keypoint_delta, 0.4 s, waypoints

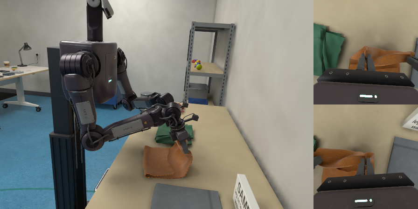R 166 492 899, 37 93 8, 21 0 -98, 4. L 154 485 1048, 44 90 3, 6 0 -100, 6. Base. Camera 1417, 2 29 96, 100 -6 0

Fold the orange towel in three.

R456510494517493499515492508 L456513497517490505517491496 B500500500
